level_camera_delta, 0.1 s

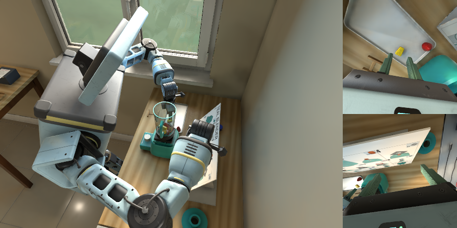R 110 754 426, 1 100 1, -15 1 -99, 108. L 0 937 851, 1 100 0, 24 0 -97, 38. Base. Camera 1005, 1 74 68, 100 -1 0

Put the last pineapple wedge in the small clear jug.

R500500500 L501504501500506500497 B500500500
